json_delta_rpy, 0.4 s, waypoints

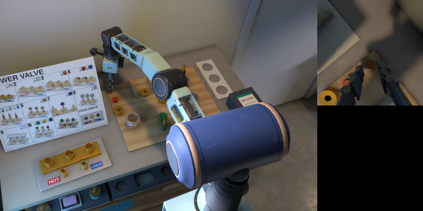R 718 155 57, 4 8 -100, 90 -43 0, 31. Base. Camera -262 390 1193, 55 -27 -79, -39 -92 5

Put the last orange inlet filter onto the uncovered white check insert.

{"arm": {"position": {"x": -0.5, "y": 0.0, "z": -18.7}}, "base": {"forward": -0.1, "left": 0.2, "turn_left": 0.0}}
